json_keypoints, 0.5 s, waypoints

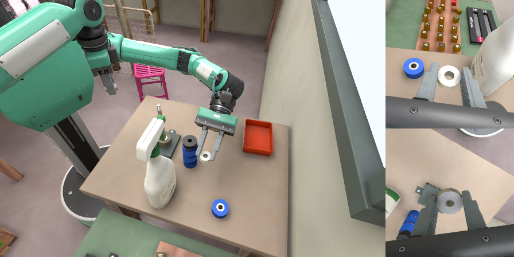R 422 80 250, 1 0 -100, -84 54 0, 34. L 740 115 145, 23 -84 -50, -97 -26 0, 30. Base. Camera 902 -155 614, -40 52 -76, 79 61 0
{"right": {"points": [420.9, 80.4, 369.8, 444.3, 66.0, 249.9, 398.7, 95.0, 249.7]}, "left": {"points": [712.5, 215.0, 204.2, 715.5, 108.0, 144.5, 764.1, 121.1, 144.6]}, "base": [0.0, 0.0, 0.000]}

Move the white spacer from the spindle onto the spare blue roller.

{"right": {"points": [420.7, 80.4, 370.1, 429.7, 75.2, 250.2, 412.8, 85.9, 250.1]}, "left": {"points": [787.6, 203.6, 126.3, 797.7, 98.3, 66.0, 836.8, 109.6, 66.5]}, "base": [0.0, -0.1, 0.000]}
